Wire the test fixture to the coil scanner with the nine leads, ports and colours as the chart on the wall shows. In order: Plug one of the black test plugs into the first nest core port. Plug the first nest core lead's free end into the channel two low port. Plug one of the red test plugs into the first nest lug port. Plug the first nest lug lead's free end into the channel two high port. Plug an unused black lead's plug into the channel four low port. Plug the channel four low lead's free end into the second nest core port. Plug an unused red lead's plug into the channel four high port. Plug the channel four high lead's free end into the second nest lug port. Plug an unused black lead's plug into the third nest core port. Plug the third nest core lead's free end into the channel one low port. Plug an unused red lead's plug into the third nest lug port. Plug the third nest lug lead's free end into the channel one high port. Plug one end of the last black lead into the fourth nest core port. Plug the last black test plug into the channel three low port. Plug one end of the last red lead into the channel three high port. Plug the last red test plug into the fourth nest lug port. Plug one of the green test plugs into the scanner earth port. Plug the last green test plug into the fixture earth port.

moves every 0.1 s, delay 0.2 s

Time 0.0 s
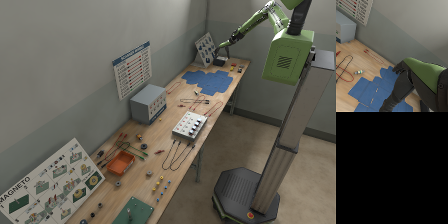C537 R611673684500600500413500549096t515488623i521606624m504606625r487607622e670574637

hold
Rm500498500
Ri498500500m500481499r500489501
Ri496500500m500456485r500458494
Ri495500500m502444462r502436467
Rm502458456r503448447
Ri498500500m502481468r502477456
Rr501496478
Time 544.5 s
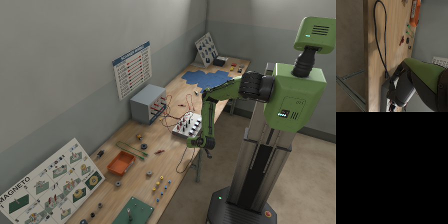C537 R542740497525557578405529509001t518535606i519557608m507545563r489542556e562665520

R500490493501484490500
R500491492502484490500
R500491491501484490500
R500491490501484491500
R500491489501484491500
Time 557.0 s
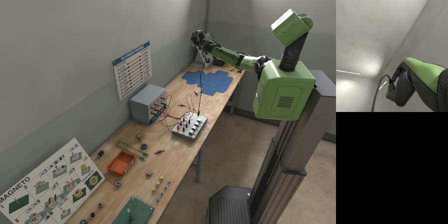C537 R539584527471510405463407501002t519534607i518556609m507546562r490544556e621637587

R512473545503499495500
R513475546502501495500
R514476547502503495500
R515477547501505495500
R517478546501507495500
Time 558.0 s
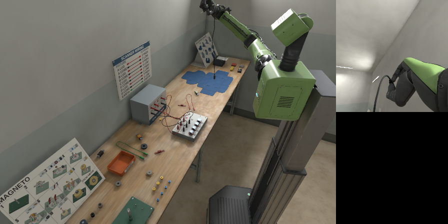C537 R554557579460521411449414503002t518534607i518556609m507546562r490544556e635607590

R517479544500518500500
R517479542500518501500
R516480540500519502500
R515481539501519501500
R515483537501519501500
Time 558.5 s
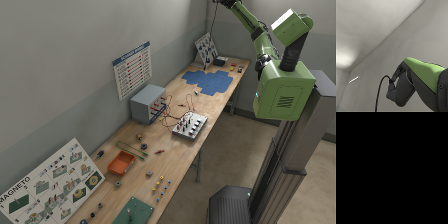C537 R562545604433520428453414520002t518534607i518556609m507546562r490544556e642596587

R514483535501518502500
R513485532502517502500t501519488i504484489
R512487527502515501500t501519487i504483488
R510489522502513500500t500516490i503486491
R508491517501510500500t500513492i502488493r500500499
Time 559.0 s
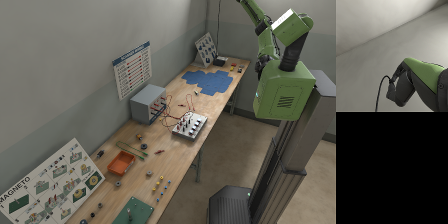C537 R569536624413519455464412531002t518534607i518556609m507546562r490544556e645587585

R506494511501507501500t501510494i502491494
R503497506
R501499502500501500500
Rt503509496r500500501
R499499499
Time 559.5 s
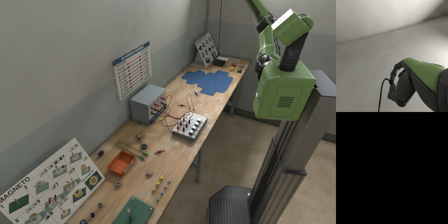C537 R573533632407519468470411534001t516535606i520557609m507546562r490544555e645584584

hold
hold
hold
hold
hold
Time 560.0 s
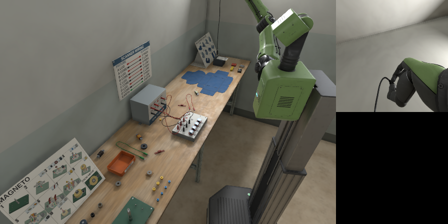C537 R572533632407520468469411535002t517534607i519557609m507546562r490544556e645584584

R500502499
R500505499e500505500
R500509500e500509500
R500512500e500513500
R500516499e500516500
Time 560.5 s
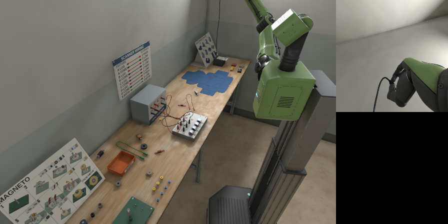C537 R572535632407520468469411534002t517534607i519556609m507546562r490544556e645586584

R500519499e500520500
R500522499e500521500
R500525499e499523501
R500527499e499524501
R500525499e499523501
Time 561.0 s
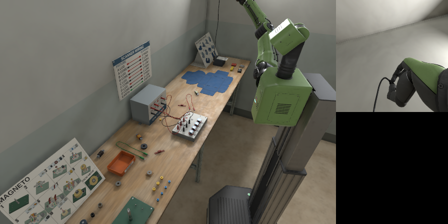C537 R572545632407520468469411534002t517534607i519556609m507546562r490544556e645598584

R501523499e500522500
R501521498e500521500
R500522498e500522500
R500523498e500522500
R500523499e500522500
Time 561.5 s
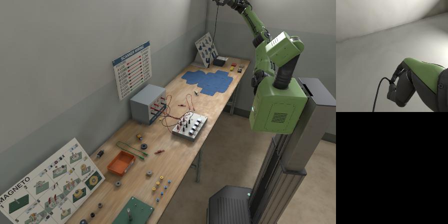C537 R572558632408520467469411534002t517534607i519556609m507546562r490544556e645610584

R500523499e500522500
R500523498e500522500
R500523498e500522500
R501523498e500522500
R501523499e500522500
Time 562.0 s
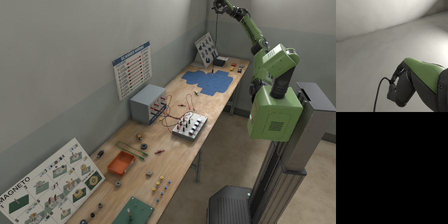C537 R572571632408520467469411534002t517534607i519556608m507546562r490544556e645623584

R500521499e500521500
R500522498t503510495i501492495e500521500
R500522498e500522500
R500523499e500522500
R500524499e500523500
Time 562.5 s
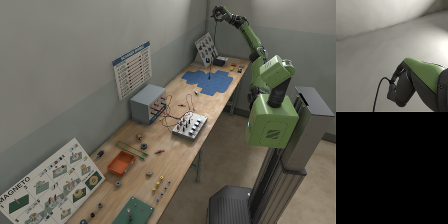C537 R572583632408520467469411534002t517534607i518556608m507546562r490544556e645635584

R500524499e500522500
R501522499e500522500
R501522498e500522500
R500522498e500522500
R500523498e500522500
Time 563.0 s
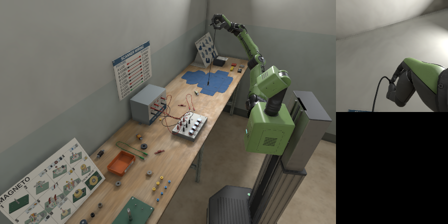C537 R572596632408520467469411534002t518534607i518556608m507546562r490544556e645648584

R500523499e500522500
R500523499e500522500
R500523499e500522500
R500522499e500522500
R500520499e500520499
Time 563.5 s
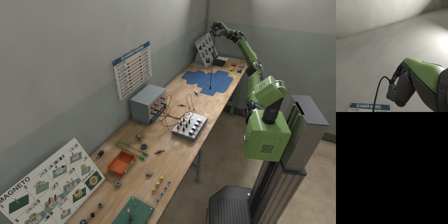C537 R572608632408520467469411534002t518534607i518556608m507546562r490544556e645660584

R500516498e501519499
R500513498e501515499
R501509499e500510500
R500505500e500506500
R500502500
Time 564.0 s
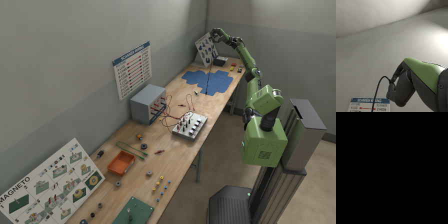C537 R572618632407520468469411534002t518534607i518556608m507546562r490544556e645669584

hold
hold
hold
hold
hold
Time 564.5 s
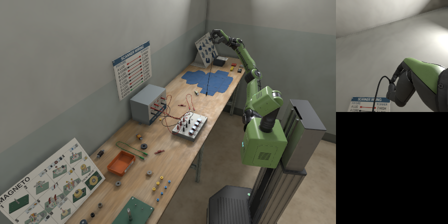C537 R572619632407520468469411534002t518534607i518556608m507546562r490544556e645670584

hold
hold
hold
hold
hold
hold
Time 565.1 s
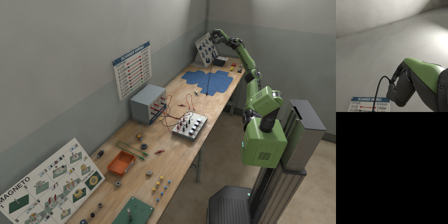C537 R572619632407520468469411534002t518534607i518556608m507546562r490544556e645670584

hold
hold
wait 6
R500498499
R500494499e500495500
R500489500e500489500
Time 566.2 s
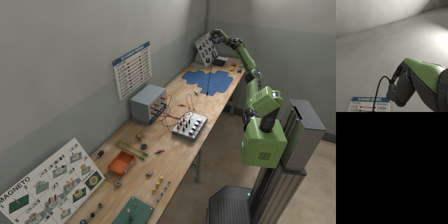C537 R572618632407520468469411535002t518534607i518556608m507546562r490544556e645670584

R500483500e500483500
R500478500t501511494e500479500
R500474500e501476499
R500472500e501475499
R499473500e501476499
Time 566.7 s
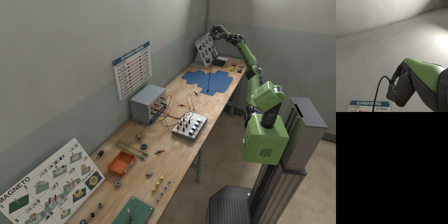C537 R572608632407519468470411535002t518534607i518556608m507546562r490544556e645660583

R499475500e500477499
R499477501e500478500
R500477501e500478500
R500476501e500477500
R500476500e500478500
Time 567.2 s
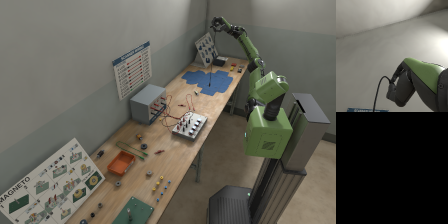C537 R572595632407519469470411535002t518534607i518557608m507546562r490544556e645647583

R499476500e500478500
R499478501e500478500
R500477501e500478500
R500476501e500478500
R500476500e500477500
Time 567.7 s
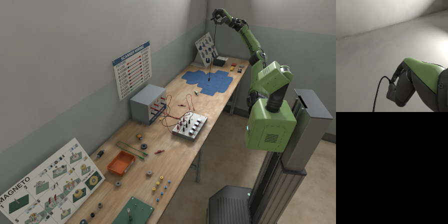C537 R572583632407519469470411535002t518534607i518557608m507546562r490544556e645634583

R499477500e500478500
R499481501e499480501
R500486501e499484501
R500493501
R500498500
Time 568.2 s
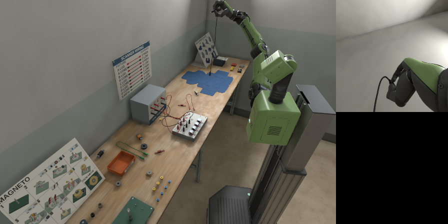C537 R572572632407520468469411534002t518534607i518557608m507546562r490544556e645623584

hold
hold
hold
hold
hold
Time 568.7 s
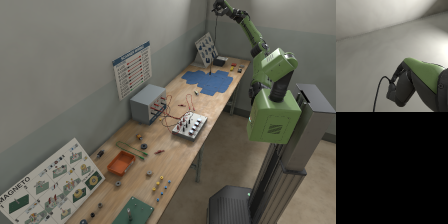C537 R572572632407520468469411535002t518534607i518557608m507546562r490544556e645623584

hold
R499510501498497498500
R498524503495493495500
R498537505492490493500
R499545506491489492500
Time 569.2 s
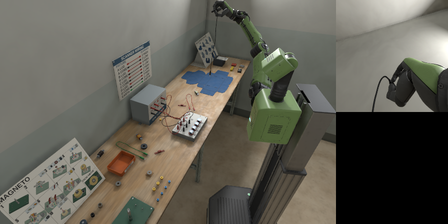C537 R572576632410521463465414536002t518534607i518557608m507546562r490544556e644624584

R499550505492489491500t501511494i502491495
R499551503492489490500t501513492i503489493
R500551502493490490500t501515491i503487492m500500501
R499552501494492490500t502516491i501485491
R498552501494493490500t503517491i498485490
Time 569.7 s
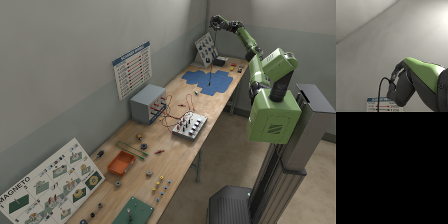C537 R572604634423528443444427540000t517536605i524556608m507546562r490544556e638633588

R498549499495493490500t505518489i503482487
R497543496496494491500
R496537495497494492500
R496529494498495493500
R497521494499496495500t504514492i503485490m500500499
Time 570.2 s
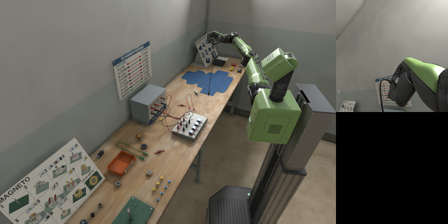C537 R571629633436534431428442538000t516536606i519557609m507546563r490544556e634642590

R497516494499496496500t503512494i502487492r500500499
R497513495499497497500t503508496i502491495
R497511495499497497500
R497511494500497497500i499491494
R497511494500497497500r500500501
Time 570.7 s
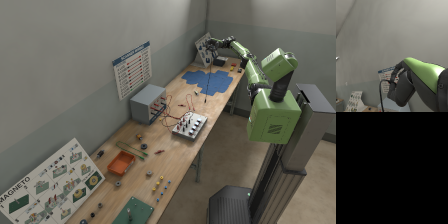C537 R570639630443536426422448534000t517536606i521556609m507546562r490544555e633645590

R497511494500497497500
R497511493499496497500
R496513492499496497500
R494519489499494496500
R493525485500492494500
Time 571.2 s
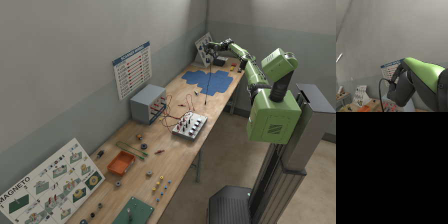C537 R568646627451539422417453529001t517535606i519556609m507546562r490544556e632647590

R491531481500491493500
R491535477500489493500t503511495
R491539474500488493500t502510496i501492495
R492540473501489493500t502512494i502490494m500500501
R494537475502490495500t502513493i503488493
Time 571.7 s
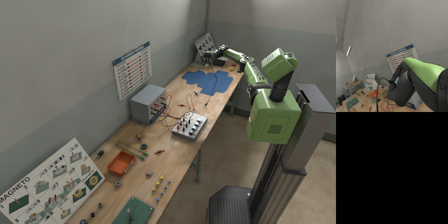C537 R565663615471543415408464513001t518535606i518556608m507546562r490544556e632651591

R497531478502492497500t502515491i503487491
R498524483502494498500t502517490i503485490
R499518487502496498500t503519488i504483488
R500510493501498499500t503518489i504484489
Rt502513492i502488492m500500499r500500499
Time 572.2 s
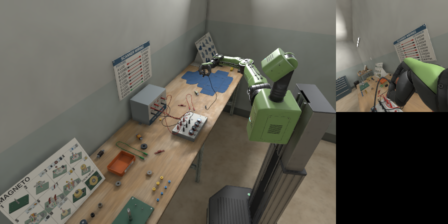C537 R564680604486547413405470499000t518535606i519556609m507546563r490544556e632654591

R500500499t501509495i502492495
hold
hold
hold
hold
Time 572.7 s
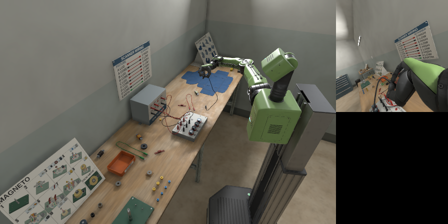C537 R564681604487547413405470498001t519535606i520556608m507546562r490544555e633654591

B500500502
B500500514
B500500532
R498499498 B500500549
B500500559
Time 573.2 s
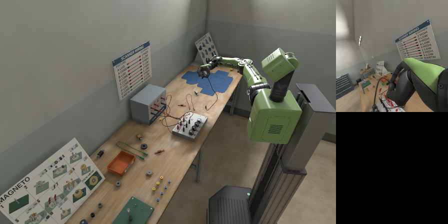C537 R558680600491547412405469494000t519535606i520556608m507546562r490544555e627654590

R499500498500499500500 B500500562
B500500557
B500500547
B500500531
B500500514
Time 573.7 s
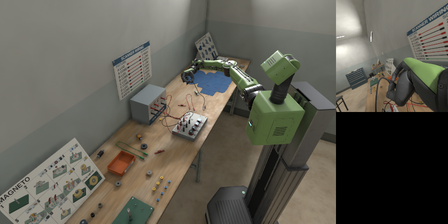C537 R530680580510547412409470473000t519535606i520556608m507546562r490544555e600654585

R502500501
R502500502500501500500
R500500501
hold
hold
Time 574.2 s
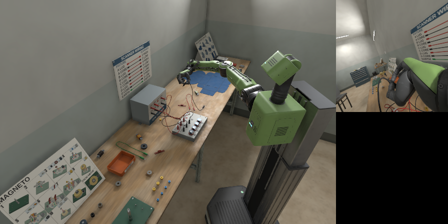C537 R527680577512547412409470472000t519535606i520556608m507546562r490544555e597654583

hold
hold
hold
hold
hold
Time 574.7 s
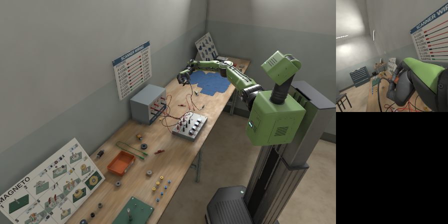C537 R527680577512547412409470472000t519535606i520556608m507546562r490544555e597654584

hold
hold
hold
R506509505501501496500
R513519511501502491500
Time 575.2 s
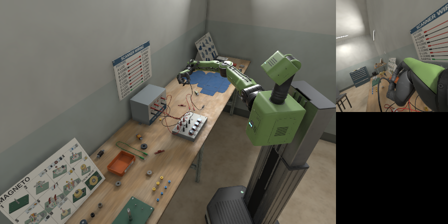C537 R527680577512547412409470472000t519535606i520556608m507546562r490544555e597654584

R520526515501502487500
R524528517502502484500
R525526516502503485500t501510495i501490494m500500501r500499501
R523521514502502487500t501512494i501489493
R519515511502501490500t501511494
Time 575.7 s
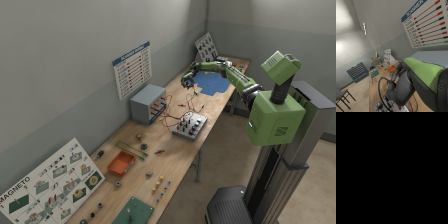C537 R538694585519545413403493476000t519535606i520556608m507546562r490544555e598656584

R514510508502501492500t501512494
R508505504t501511494m500500499
Rt501509496i502492495
R500500499
hold
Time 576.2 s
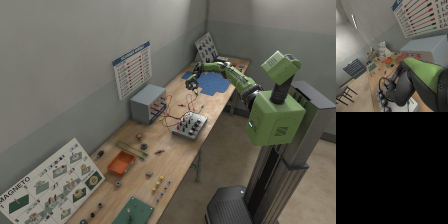C537 R544698589522545413403504477001t518535606i519556608m507546562r490543556e598657584

Ri501491494
hold
hold
hold
hold
